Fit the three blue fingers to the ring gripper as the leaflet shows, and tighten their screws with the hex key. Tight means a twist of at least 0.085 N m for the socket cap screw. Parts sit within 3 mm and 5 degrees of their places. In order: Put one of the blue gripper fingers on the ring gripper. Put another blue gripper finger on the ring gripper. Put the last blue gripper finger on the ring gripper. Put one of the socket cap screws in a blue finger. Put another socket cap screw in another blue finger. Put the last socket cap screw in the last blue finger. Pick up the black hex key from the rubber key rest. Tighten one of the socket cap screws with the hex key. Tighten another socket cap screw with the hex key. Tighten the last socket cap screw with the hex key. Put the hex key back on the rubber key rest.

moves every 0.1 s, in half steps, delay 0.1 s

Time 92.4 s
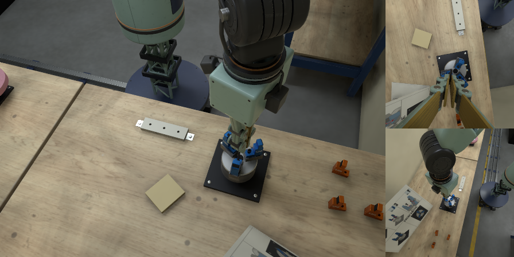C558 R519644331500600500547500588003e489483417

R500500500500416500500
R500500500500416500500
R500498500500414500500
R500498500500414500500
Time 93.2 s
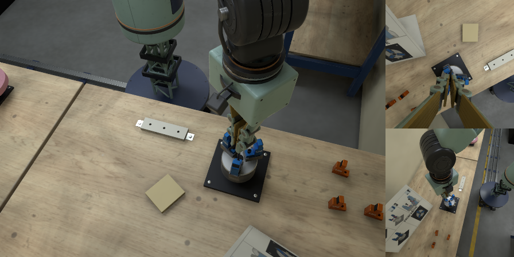C558 R519644331500600500432500573003e489483417

R500500500500416500500
R500500500500416500500
R500500500500414500500
R500500500500414500500
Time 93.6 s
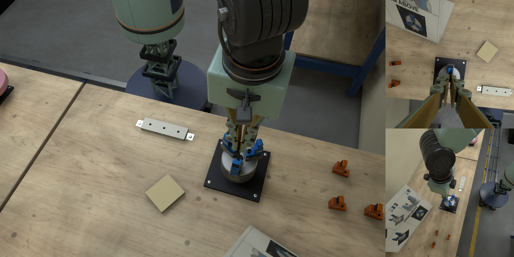C558 R519644331500600500401500512003e489483417

R500500500500416502500
R500500500500416502500
R500500500500416500500
R500500500500414500500
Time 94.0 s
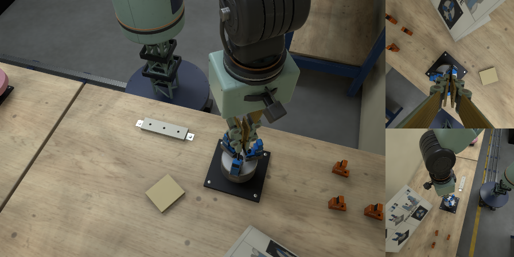C558 R519644331500600500409500459003e490483417

R500500500500414500500
R500500500500414500500
R500500500500414500500
R500500500500416500500
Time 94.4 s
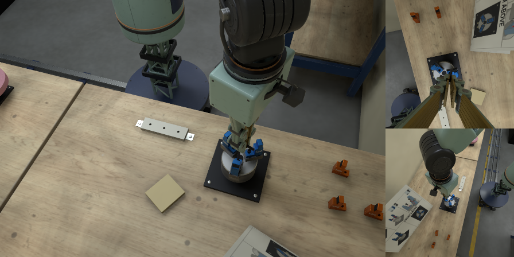C558 R519644331500600500451500413003e489483417

R500500500500416500500
R500500500500416500500
R500500500500414500500
R500500500500414500500
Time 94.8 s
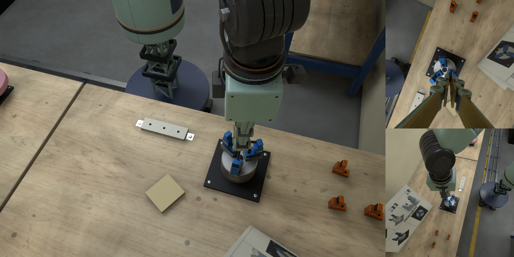C558 R519644331500600500510500401003e489483417

R500500500500414500500
R500500500500416500500
R500500500500416500500
R500500500500416500500
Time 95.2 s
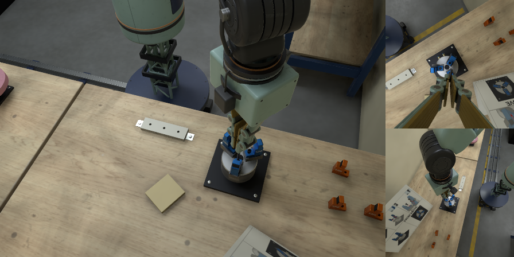C558 R519644331500600500567500425003e490483417

R500500500500422500500
R500498500500450500500
R500498500500480500500
R500500500
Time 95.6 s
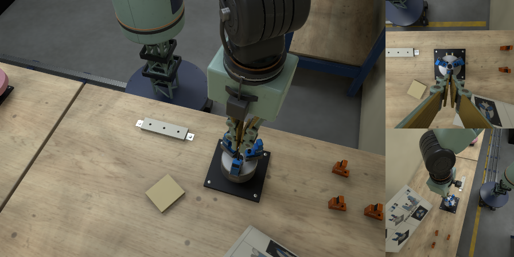C558 R519644331500600500590500456003e490483417

hold
hold
hold
R500504500
R500508500500498500500
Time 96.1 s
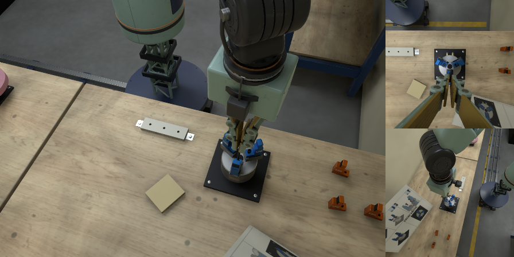C558 R519644331500600500590500456003e490484416

R500508500
R500506500500500500500
R500504500500508500500
R500504500500520500500
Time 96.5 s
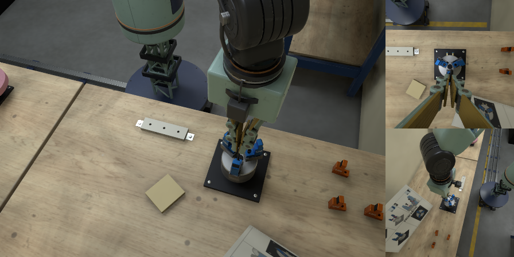C558 R519646331500600500590500456003e490484416

R500504500500544500500
R500504500500570500500
R500504500500584500500
R500504500500586500500
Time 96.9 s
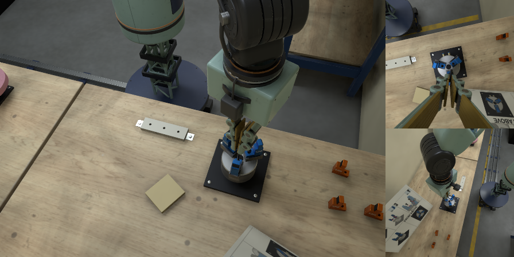C558 R519646331500600500567500426003e490484416

R500502500500584500500
R500502500500584500500
R500502500500586500500
R500502500500586500500
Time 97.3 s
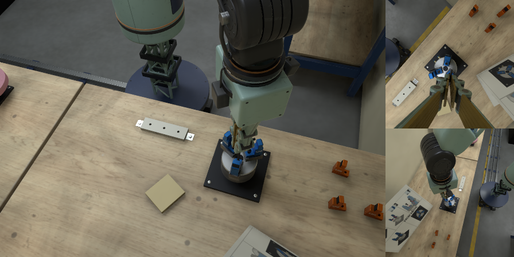C558 R519646331500600500513500401003e490484416

R500502500500586500500
R500502500500584500500
R500502500500584500500
R500502500500584500500
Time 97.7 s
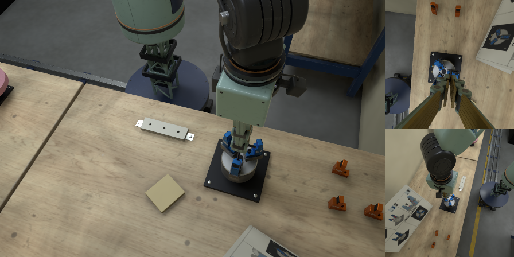C558 R519646331500600500453500412003e490484416

R500502500500584500500
R500502500500584500500
R500502500500586500500
R500502500500586500500
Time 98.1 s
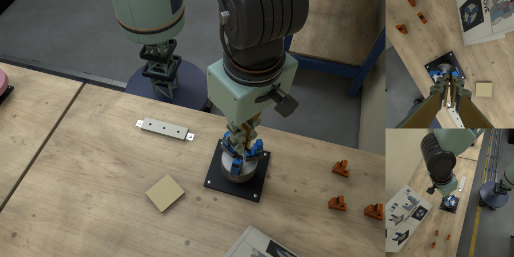C558 R519646331500600499410500456003e490484416

R500502500500584500500
R500502500500584498500
R500502500500584498500
R500502500500584498500
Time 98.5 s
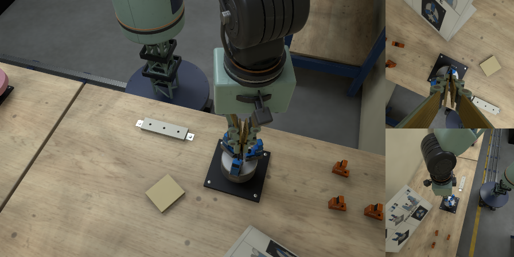C558 R519646331500600499401500516003e490484416

R500502500502584500500
R500502500502584500500
R500502500500584500500
R500502502500584500500
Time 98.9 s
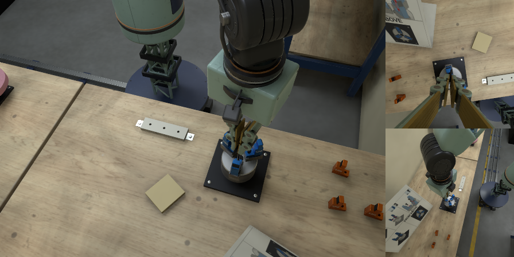C558 R519646331500600500429500570003e490484416

R500502500500584500500
R500502500500584498500
R500502500500584498500
R500502500500584498500
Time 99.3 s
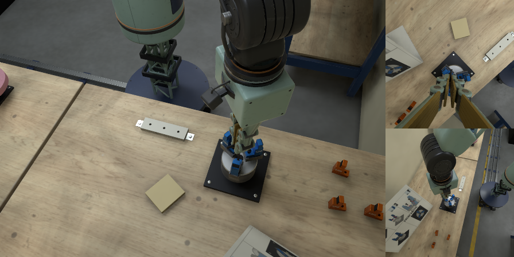C558 R519646331500600500483500598003e490484416

R500502500500584500500
R500502500500584500500
R500502500500584500500
R500502500500584498500
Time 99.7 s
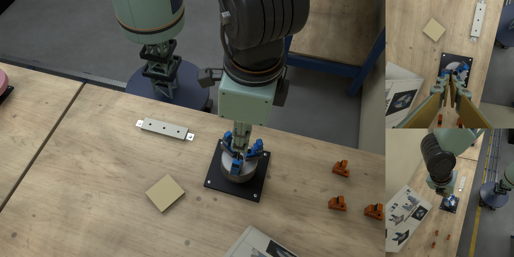C558 R519646331500600499542501591003e490484416

R500502500500584498500
R500502500500578500500
R500502500500550500500
hold
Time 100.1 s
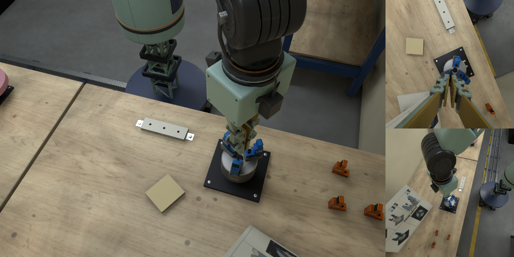C558 R519646331500600500585500553003e490484416

R500502500500502500500
hold
hold
R500496500
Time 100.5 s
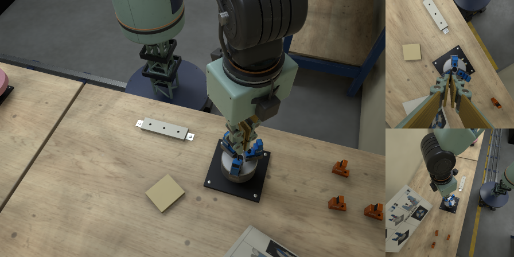C558 R519646331500600500587500550003e490484416

R500490500498494500500
R500488500500466500500
R500492500500434500500
R500500498502416500500
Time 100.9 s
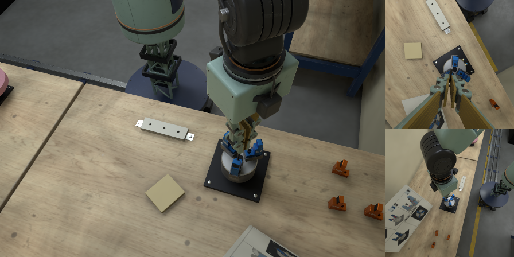C558 R519644332500600500577500563003e489483417

R500502500502414500500
R500500500500416500500
R500500500500416500500
R500498500500416500500
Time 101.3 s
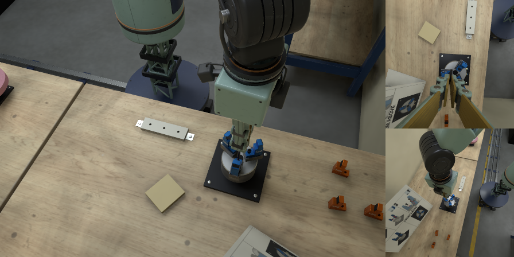C558 R519644331500600500526500597003e489483417

R500500500500416500500
R500500500500416500500
R500500500500414500500
R500500500500414500500
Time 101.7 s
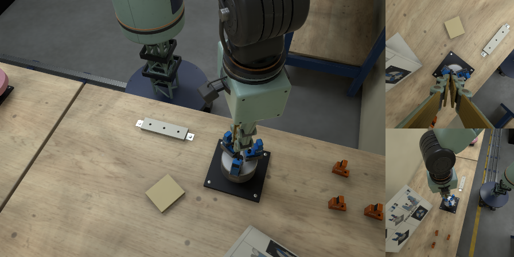C558 R519644331500600500465500594003e489483417

R500500500500416500500
R500500500500416500500
R500500500500414500500
R500500500500414500500
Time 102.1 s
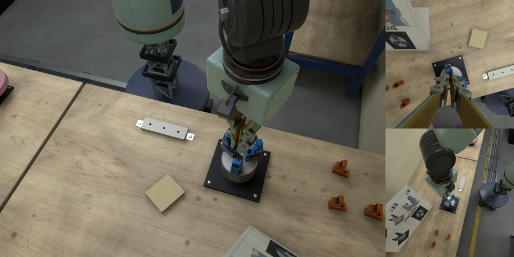C558 R519645331500600500417500555003e489483417

R500500500500416500500
R500500500500416500500
R500500500500416500500
R500500500500414500500
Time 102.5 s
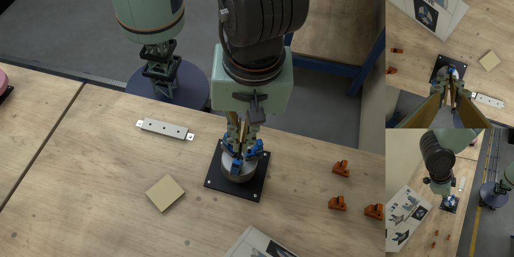C558 R519644331500600500400500497003e489483417

R500500500500414500500
R500500500500414500500
R500498500500416500500
R500500500500416500500
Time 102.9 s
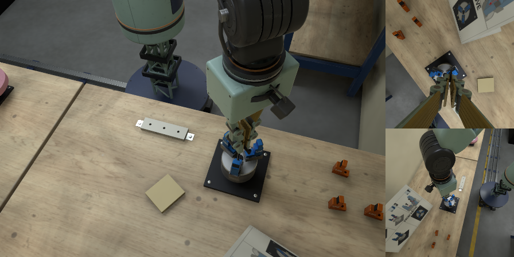C558 R519644331500600500421500439003e489483416

R500500500500414500500
R500500500500414500500
R500500500500414500500
R500500500500416500500
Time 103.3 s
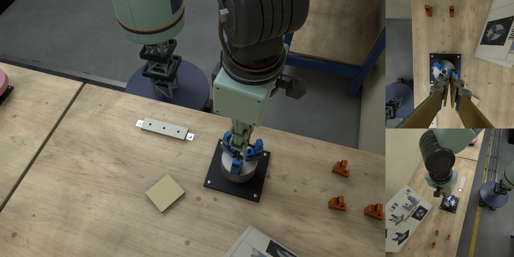C558 R519644331500600500472500404003e489484416

R500500500500416500500
R500500500500414500500
R500500500500414500500
R500500500500416500500
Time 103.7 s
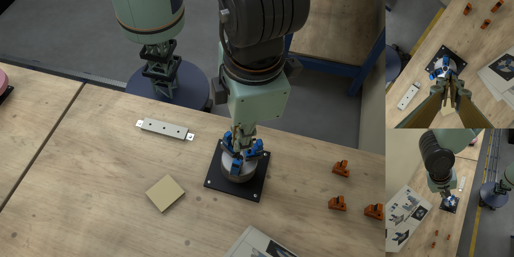C558 R519644331500600500533500406003e489484416

R500500500500416500500
R500500500500414500500
R500500500500420500500
R500500500500450500500
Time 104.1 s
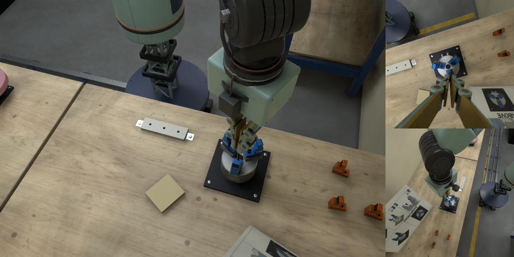C558 R519644331500600500582500443003e490484416

hold
hold
R500500500500500500500
hold
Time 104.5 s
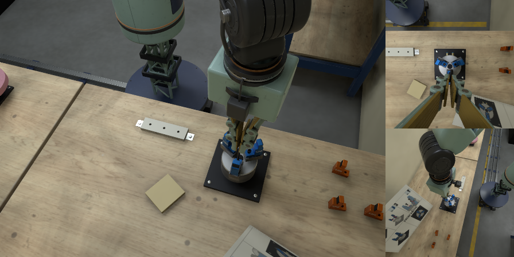C558 R519644331500600500590500455003e490484416

hold
R500504500
R500506502
R500508502500498500500
R500508500500500500500
R500506500500508500500
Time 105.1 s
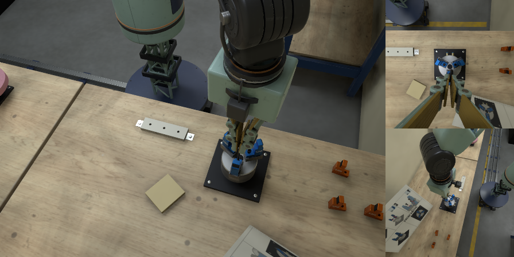C558 R519646332500600500590500456003e490484416

R500502500500518500500
R500502500500544500500
R500502500500568500500
R500502500502582500500
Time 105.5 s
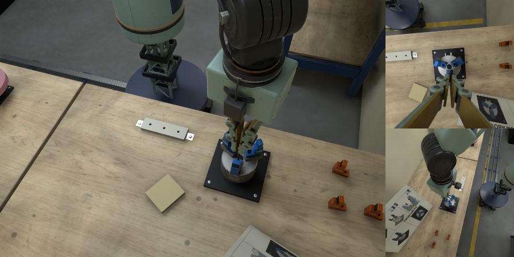C558 R519646332500600500578500437003e490484416

R500502500500582500500
R500502500500582500500
R500502500500582500500
R500502500502584500500
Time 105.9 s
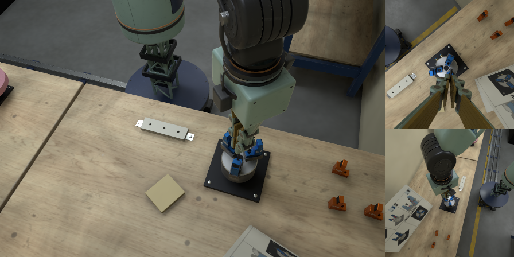C558 R519646331500600500528500404003e490484416

R500502500502584500500
R500502500500582500500
R500502500500582500500
R500502500500582500500
